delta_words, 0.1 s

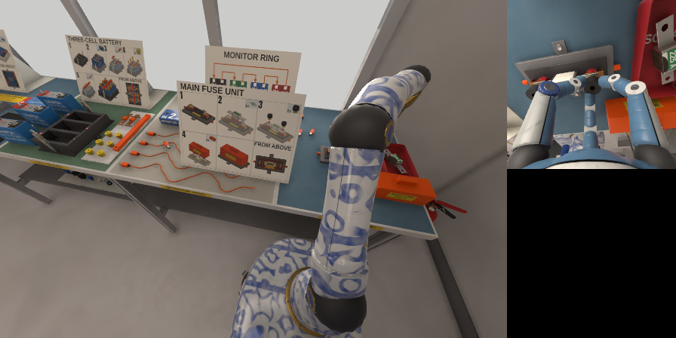R 418 474 464, 0 100 -1, 62 -1 -79, 21, tips 0 -16 146, 16 11 146, -18 7 147. Base. Camera 541, 0 79 61, 100 0 0

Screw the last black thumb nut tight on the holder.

R right 3 up 2 away 1 cw 29 tipright 1 close 15t500512494i492493495m517496492 B500500500
